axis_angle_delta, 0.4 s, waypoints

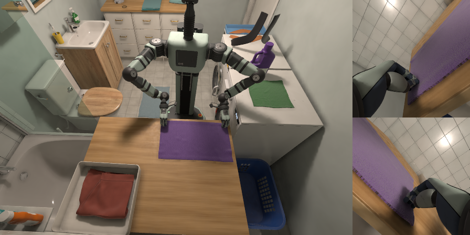R 481 -101 833, 42 3 -90, 90 10 43, 0, tips 11 50 98, 17 34 102, 3 41 105, -11 39 103. L 440 307 833, 43 8 -90, -88 -18 -44, 0, tips 11 -41 102, 18 -36 103, 4 -40 104, -11 -39 102. Base. Camera 1110 62 1821, -58 -8 -81, -13 99 0

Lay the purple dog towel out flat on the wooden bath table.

right position: -0.4 -0.2 -0.4; rotation: -0.11 -0.74 0.66 0.5; thumb: 0.7 2.4 -1.9; index: -0.1 -1.8 -1.2; middle: 0.2 -1.3 -0.7; ring: 0.0 0.0 0.0
left position: -0.4 -0.2 -0.3; rotation: 0.00 0.16 -0.99 0.6; thumb: 0.8 -3.2 -2.4; index: -0.4 2.1 -1.4; middle: 0.0 1.3 -0.8; ring: 0.0 0.0 0.0
base: 0.0 0.0 0.0
